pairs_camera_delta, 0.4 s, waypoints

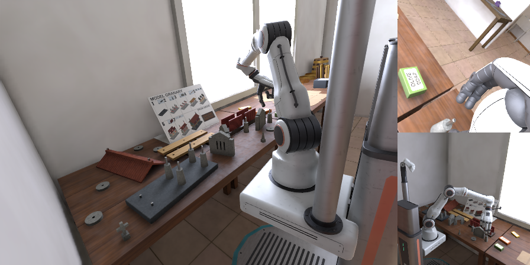R 434 -176 1160, 17 92 36, 93 -2 -38, 50, tips 22 31 176, 33 102 178, 9 103 178, -14 57 94, -30 56 85. Base. Camera 1255, -13 -92 -38

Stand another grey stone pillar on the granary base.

position x=+3 y=+8 z=+5 rotation rx=+0.5 ry=-0.3 rz=-0.5 thumb thumb_x=+0 thumb_y=-1 thumb_z=+0 middle middle_x=-1 middle_y=-1 middle_z=+0 ring ring_x=+0 ring_y=+0 ring_z=+0 little little_x=+0 little_y=+0 little_z=+0 | base forward=+0 left=+0 turn_left=+0.0
